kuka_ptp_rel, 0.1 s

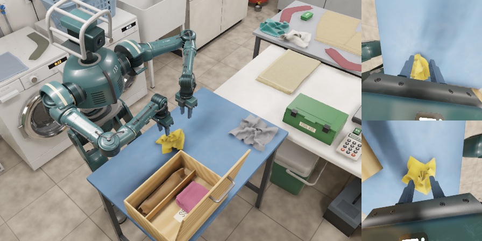R joints 75 -4 -86 93 75 -92 7, 340 121 913, 0 5 -100, -100 3 0, 39. L joints 91 73 -102 127 85 -78 -36, 350 279 919, 1 -6 -100, 100 -1 1, 38. Torso joints 402. Base. Camera 1146 -596 2084, -48 50 -72, 75 66 -4

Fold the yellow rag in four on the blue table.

R: PTP_REL {A1 -0.74, A2 -0.22, A3 -1.06, A4 0.59, A5 -0.73, A6 -0.21, A7 1.98}
R: GRIP(41.7)
